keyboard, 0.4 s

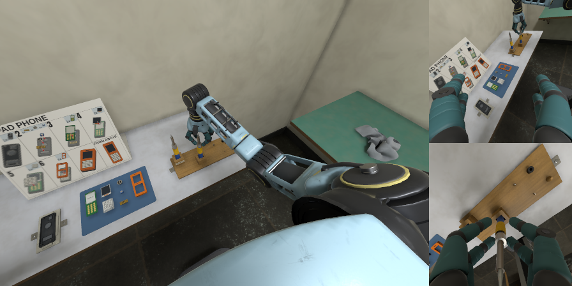R -59 559 448, 0 100 0, 98 0 -20, 27, tips 19 -21 131, 19 22 131, -19 17 129, -19 -17 129. L -449 336 -13, 28 55 79, 83 27 -49, 112, tips 19 66 131, 19 -66 131, -19 -66 131, -19 66 131. Base. Head -28 52. Camera 703, 0 79 61, 100 0 0

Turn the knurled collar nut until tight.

R> a6 r1 w1 q20 middle 0 3 1 ring 0 -4 2
